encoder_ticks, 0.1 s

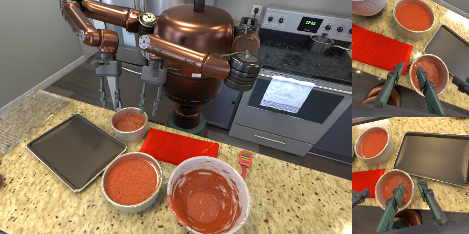R joints 74 97 -67 132 -99 59 49, 472 -268 146, 49 15 -86, 20 -98 -6, 41. L joints 96 24 -70 109 -113 98 107, 455 -94 143, 50 -1 -87, 7 -100 5, 41. Torso joints 424. Camera 1029 175 712, -70 -18 -70, -28 96 4
2891,3147,1290,3549,922,2715,2607,41,3142,2317,1256,3284,758,3166,3264,41,424

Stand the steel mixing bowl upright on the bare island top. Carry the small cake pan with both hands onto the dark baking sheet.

2892,3144,1290,3549,920,2718,2610,41,3146,2297,1255,3266,755,3161,3252,41,424
